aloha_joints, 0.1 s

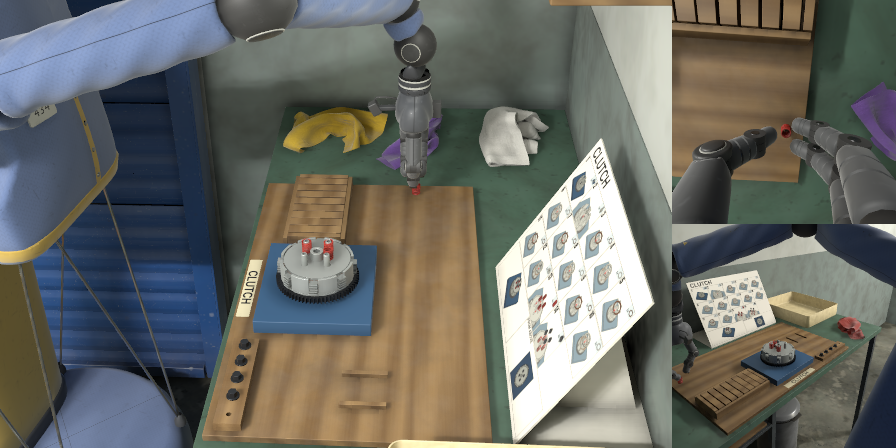R joints 111 -6 -113 83 -67 24 78, 750 244 863, 0 0 -100, -19 98 0, 17, tips 0 -21 176, 15 19 178, -15 19 178. Torso joints 557. Base. Camera 1049 -1318 1805, -23 80 -56, 96 26 -3
[1.945, -0.097, -1.981, 1.441, -1.169, 0.416, 1.361, 0.11, 0.000, -0.021, 0.176, 0.015, 0.019, 0.178, -0.015, 0.019, 0.178, 0.557, 0.000, 0.000, 0.000]

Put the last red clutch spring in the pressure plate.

[1.931, -0.102, -1.989, 1.428, -1.164, 0.409, 1.354, 0.11, 0.000, -0.020, 0.176, 0.015, 0.019, 0.178, -0.015, 0.019, 0.178, 0.557, 0.000, 0.000, 0.000]
